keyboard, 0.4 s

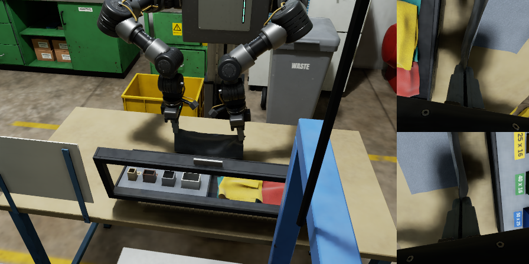R -88 756 1040, 4 100 6, -15 7 -99, 2. L 159 756 992, 21 98 4, 13 -7 99, 2. Base. Camera 884, 0 60 80, 100 0 0

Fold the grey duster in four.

R> d2 w8 k2 x2 L> d2 w7 k2 e1 x1
